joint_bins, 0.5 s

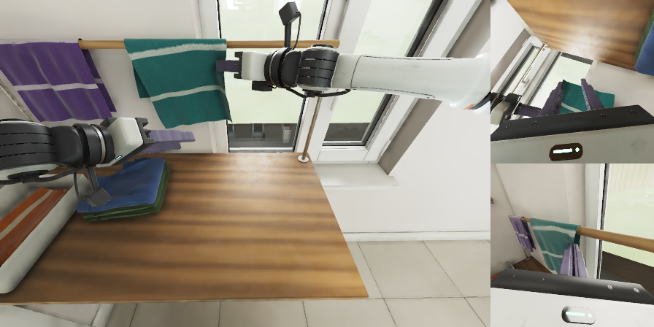R joints 106 28 -102 89 -146 15 -94, 674 58 336, 70 70 -15, 66 -72 -23, 2. L joints 122 69 -124 130 -133 28 -84, 530 156 204, 73 -50 -46, 19 80 -57, 44. Torso joints 272. Base. Head 0 42. Camera 154 0 468, 74 0 -67, 0 -100 0

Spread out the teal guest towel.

140 155 111 139 139 107 120 0 102 128 142 111 103 100 115 88 128 128 128 128 128 128
